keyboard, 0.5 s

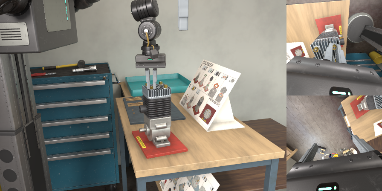R 98 21 679, 0 100 0, 12 0 99, 110. L 23 255 982, 0 100 0, -99 0 11, 12. Base. Camera 518, -1 29 96, 100 4 0

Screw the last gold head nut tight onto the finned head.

L> e58 x3
